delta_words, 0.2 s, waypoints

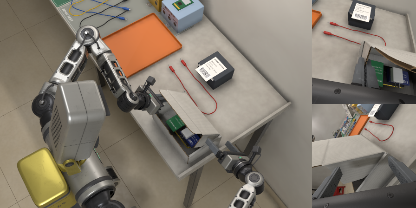R 230 1313 543, -46 34 82, 76 62 17, 99. L 30 1303 732, 63 64 43, 57 -1 -82, 2. Base. Camera 1450, 0 88 48, 100 0 0

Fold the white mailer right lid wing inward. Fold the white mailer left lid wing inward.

R right 15 down 6 away 18 tipaway 3 ccw 5 tipleft 10 open 7 L down 1 tipaway 0 close 2 B500500500
